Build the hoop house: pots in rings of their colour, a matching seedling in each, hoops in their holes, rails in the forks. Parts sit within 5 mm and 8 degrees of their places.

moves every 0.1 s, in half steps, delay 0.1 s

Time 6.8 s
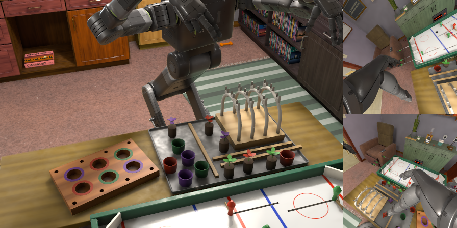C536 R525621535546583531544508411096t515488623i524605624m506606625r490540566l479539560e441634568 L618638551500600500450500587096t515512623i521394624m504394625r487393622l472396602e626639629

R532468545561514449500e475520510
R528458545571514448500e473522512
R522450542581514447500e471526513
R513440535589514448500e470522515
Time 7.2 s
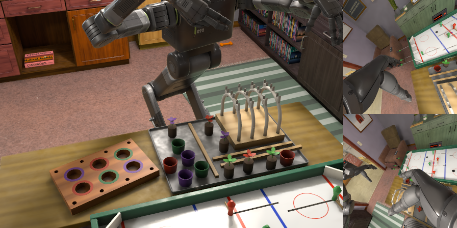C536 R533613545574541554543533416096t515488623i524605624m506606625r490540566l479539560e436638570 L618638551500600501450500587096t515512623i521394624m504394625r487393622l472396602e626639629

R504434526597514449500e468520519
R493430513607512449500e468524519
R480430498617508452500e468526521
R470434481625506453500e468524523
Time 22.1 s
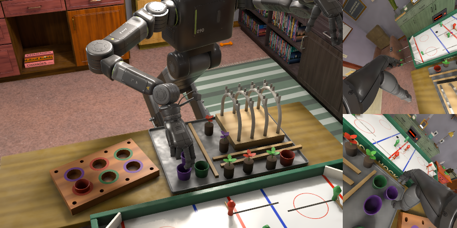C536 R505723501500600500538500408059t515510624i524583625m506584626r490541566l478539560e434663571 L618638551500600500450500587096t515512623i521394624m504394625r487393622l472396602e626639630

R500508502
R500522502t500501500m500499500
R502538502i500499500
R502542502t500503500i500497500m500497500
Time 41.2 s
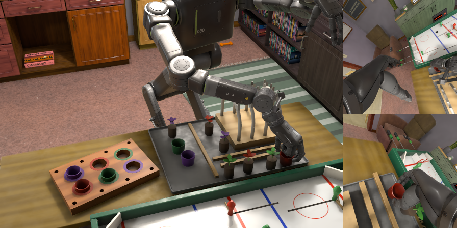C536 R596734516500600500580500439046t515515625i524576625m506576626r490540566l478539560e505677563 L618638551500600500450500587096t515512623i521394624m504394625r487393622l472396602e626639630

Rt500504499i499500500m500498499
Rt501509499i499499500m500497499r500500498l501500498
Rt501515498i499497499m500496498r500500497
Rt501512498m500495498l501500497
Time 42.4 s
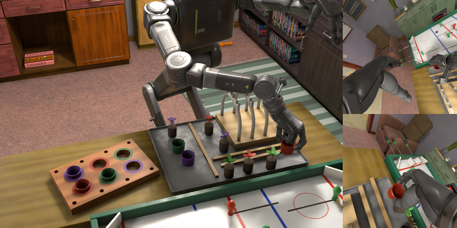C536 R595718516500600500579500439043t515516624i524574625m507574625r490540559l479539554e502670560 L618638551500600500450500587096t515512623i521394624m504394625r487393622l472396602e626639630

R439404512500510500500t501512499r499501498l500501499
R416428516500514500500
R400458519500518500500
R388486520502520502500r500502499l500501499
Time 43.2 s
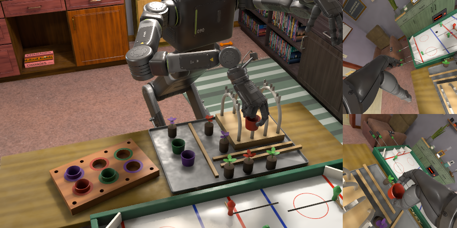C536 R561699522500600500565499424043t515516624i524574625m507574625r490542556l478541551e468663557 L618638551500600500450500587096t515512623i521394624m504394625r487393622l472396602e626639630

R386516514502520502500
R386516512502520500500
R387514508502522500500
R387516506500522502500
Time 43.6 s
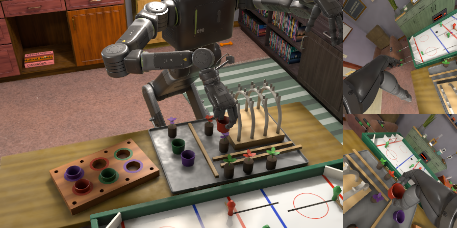C536 R537702524500600500552500415043t515516624i524574625m507574625r490542556l478541551e447662563 L618638551500600500450500587096t515512623i521394624m504394625r487393622l472396602e626639630

R385516504500520502500
R388514500500520500500
R386514498502520500500
R388514496500520500500
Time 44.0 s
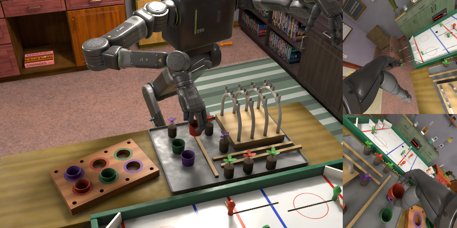C536 R513706525500600500539500408043t515516624i524574625m507574625r490542556l478541551e429661574 L618638551500600500450500587096t515512623i521394624m504394625r487393622l472396602e626639630

R388514494500520502500
R388514492500522502500
R387516488502522500500
R387514486500522500500
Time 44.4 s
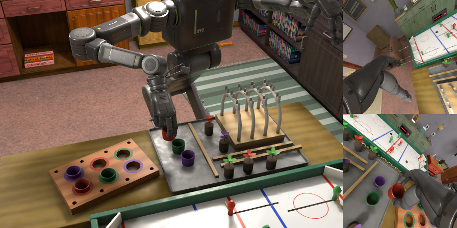C536 R493709523500600500527500404043t515516624i524574625m507574625r490542556l478541551e416656587 L618638551500600500450500587096t515512623i521394624m504394625r487393622l472396602e626639630

R389514484500520502500
R389514482500520502500
R390514478500520500500
R390514478498520500500e483486535
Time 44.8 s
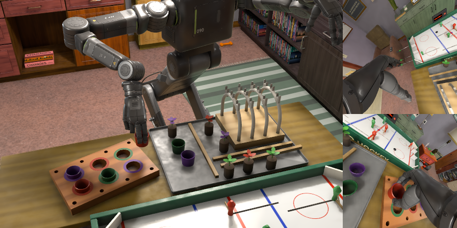C536 R467713519500600501510501401043t515516624i524574625m507574625r490542556l478541551e408651598 L618638551500600500450500587096t515512623i521394624m504394625r487393622l472396602e626639630

R390516476498522500500e485492531
R396520476500520500500e492494517
R400528477500518502500e495496512
R419532483500514502500t502513498m499494499r500501499l500501500
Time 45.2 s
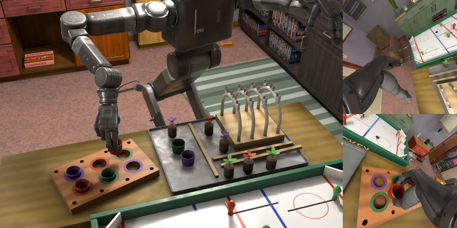C536 R444717514500600500495500400043t515516624i524574625m507574625r490542556l478541551e406648604 L618638551500600500450500587096t515512623i521394624m504394625r487393622l472396602e627639630

R449534489500510500500
R476526496500506500500
R492512499
hold
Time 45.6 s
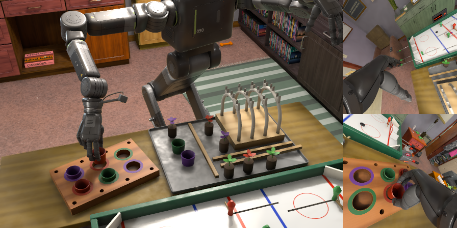C536 R432725511500600501488501401042t516516624i524574625m506573626r490543556l478542551e406649604 L618638551500600500450500587096t515512623i521394624m504394625r487393622l472396602e627639630

hold
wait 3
R504496502
hold
R504496502
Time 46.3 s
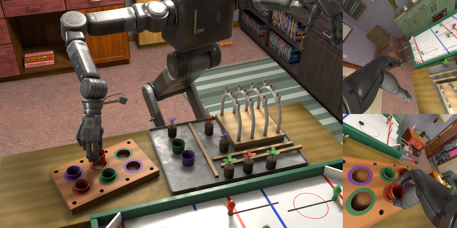C536 R431725511500600501488501401042t516516624i524574625m506573626r490543556l478542551e406649604 L618638551500600500450500587096t515512623i521394624m504394625r487393622l472396602e627639630

Rt500512499
hold
hold
R500504500
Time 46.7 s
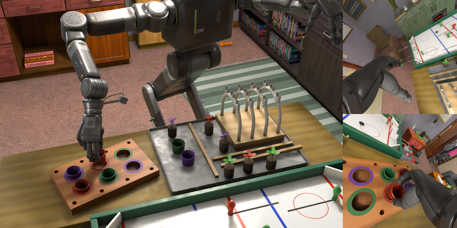C536 R432725511500600501488501401043t515516625i524574625m506573626r490543556l478542551e406649604 L618638551500600500450500587096t515512623i521394624m504394625r487393622l472396602e627639630

R498514500
R498522500
R500524502
R502524502
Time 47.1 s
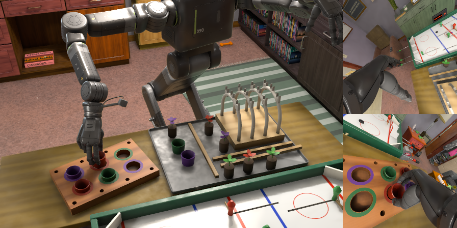C536 R431728510500600501488501401043t515516625i524574625m506573626r490543556l478542551e406649603 L618638551500600500450500587096t515512623i521394624m504394625r487393622l472396602e627639630

R502522502
R500512502
hold
hold
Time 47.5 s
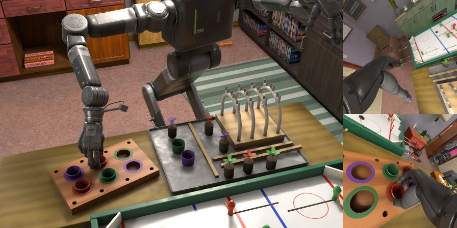C536 R431732511500600501488501401043t515516625i524574625m506573626r490543556l478542551e407650601 L618638551500600500450500587096t515512623i521394624m504394625r487393622l472396602e627639630

Rt500513498i499494499m501495499
hold
R502498502t500506499i499497499m500497499
Rt501500500i501500500m499500500
R502500502t501499500i500501500m499501500
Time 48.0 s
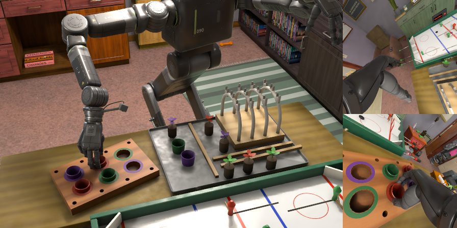C536 R431732511500600501487500401043t515516625i524574625m507574626r490543556l478542551e407650601 L618638551500600500450500587096t515512623i521394624m504394625r487393622l472396602e627639630

Rt500498500i500502500m500502500
Rt500498500i500502500m500502500
Rt500497500i500503500m500503500
R502488502i500504500m500505500r500499501l500499501
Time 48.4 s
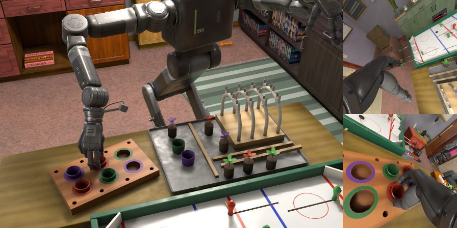C536 R431733511500600501488501401048t515513625i524577625m506576626r490543556l478542551e407650601 L618638551500600500450500587096t515512623i521394624m504394625r487393622l472396602e627639630

R502470502t500499500r500499502l500500503
R516452503498494500500t500501500r500498506l500499504
R542442506498484500500r500499504l501497504
R570448508500474500500t500498499i500504500m500504499r500497504l501498505
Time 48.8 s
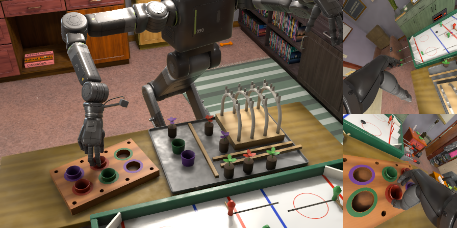C536 R433727511500600500490500400053t515512625i524580625m506580626r490541559l478541554e406649602 L618638551500600501450500587096t515512623i521394624m504394625r487393622l472396602e627639630

R587462510500468500500r500498504l500500503
R597478511500464500500t500497500l500501503
R599488511500462500500l501500502
R597492513500462500500r500501502
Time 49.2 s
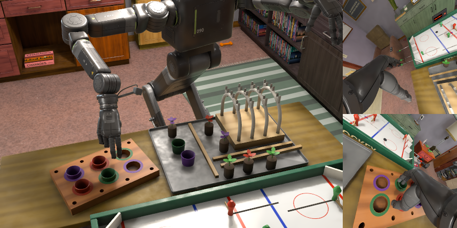C536 R451720512500600500513500401059t515510624i524584625m506584625r490539564l478540558e407650601 L618638551500600500450500587096t515512623i521394624m504394625r487393622l472396602e627639630

R597490513500462500500
R597490513500462500500
R597490511500462500500
R597492511500462498500r500500501
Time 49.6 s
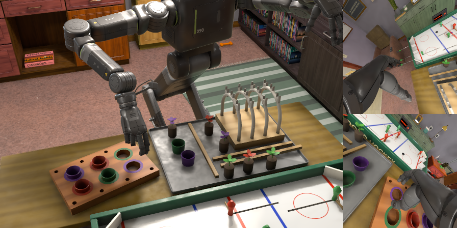C536 R471719514499600500540500408060t515509624i524584625m506584625r490540565l479539560e410653595 L618638551500600500450500587096t515512623i521394624m504394625r487393622l472396602e626639630

R597490511500464498500
R597490511500464500500
R597492513500462500500e538516453
R595498513500464500500
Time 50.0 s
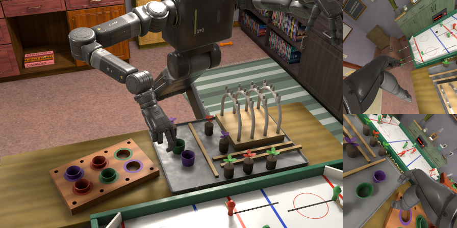C536 R491718516500600500562500422060t515509625i524584625m506584625r490540566l479539560e416658587 L618638551500600500450500587096t515512623i521394624m504394625r487393622l472396602e626639630

R591504510498466498500
R573516511500472500500
R547524508500480500500
R524522504
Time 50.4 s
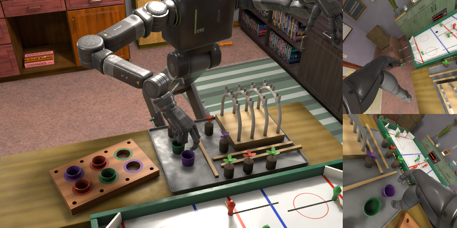C536 R508720518499600500578501438060t515509625i524584625m506584625r490540566l479539560e425661578 L618638551500600501450500587096t515512623i521394624m504394625r487393622l472396602e627639630

R508512503
hold
hold
hold
R500510502
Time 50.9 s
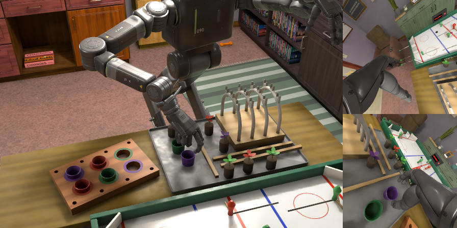C536 R509722518500600500579500439060t515509625i524584625m506584625r490540566l479539560e427663576 L618638551500600500450500587096t515512623i521394624m504394625r487393622l472396602e627639630

R500524502i500499500
R500536502500498500500t500505500i499497500m500498500r500500499
R500542502t500502500r500501500
R502538504t500505500i500495500m500495500
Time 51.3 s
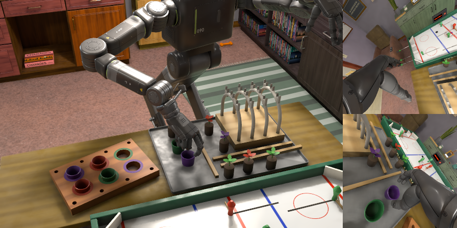C536 R509727518500600500580500440058t515510625i524583625m506584625r490540566l479539560e427664576 L618638551500600500450500587096t515512623i521394624m504394625r487393622l472396602e626639630

R502528502t500504500i500495500m500495500
R502514502i500495500m500495500
Rt500504500i500495500m500495500
Rt500504500i500495500m500496500
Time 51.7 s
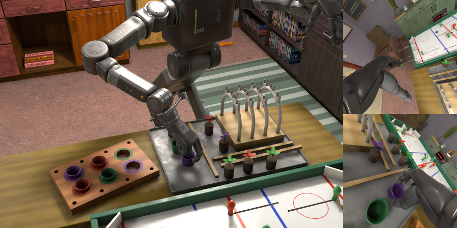C536 R509734518500600500580500440048t515515625i524577625m506579625r490541566l479539560e428666576 L618638551500600500450500587096t515512623i521394624m504394625r487393622l472396602e627639630

Rt500499500i500501500m500496500
Ri500501500m500496500
Rt500504500i500498500m501500500
Rt500510499i500495500m500499500r500500498l500500498
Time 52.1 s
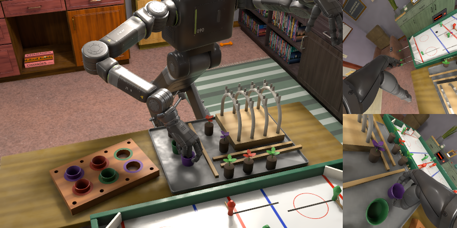C536 R509734518500600500580500440046t515514625i524577625m506575625r490541566l479539560e428666576 L618638551500600500450500587096t515512623i521394624m504394625r487393622l472396602e627639630

Rt500515498i500493499m500497499r500500497
Rt501513498m500495499l501500497
R500488502i499492498m500493498r499500497
R498470502t501512498i499492499r499500497l501500497
